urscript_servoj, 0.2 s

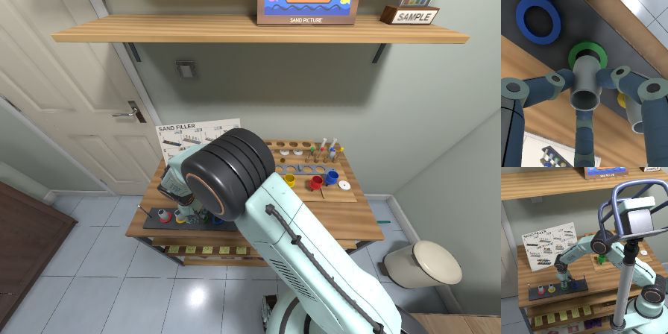R joints -52 48 91 -15 39 -34, 359 434 86, 10 -4 -99, -13 99 -5, 24, tips 0 -19 146, 18 10 146, -18 10 146. Torso joints 320. Base. Head 0 50. Camera 45 210 768, 64 0 -77, 0 -100 0
servoj([-0.9142, 0.8318, 1.5808, -0.2560, 0.6747, -0.5925])
rq_move(212)
set_thumb([0.000, -0.019, 0.146])
set_index([0.018, 0.010, 0.146])
set_middle([-0.018, 0.010, 0.146])
set_torso([0.320])
set_base([0.000, 0.000, 0.0000])
set_head([-0.0003, 0.8710])

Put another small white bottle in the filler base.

servoj([-0.9133, 0.8305, 1.5834, -0.2550, 0.6723, -0.5941])
rq_move(239)
set_thumb([0.000, -0.014, 0.144])
set_index([0.010, 0.007, 0.143])
set_middle([-0.010, 0.006, 0.143])
set_head([-0.0030, 0.8705])
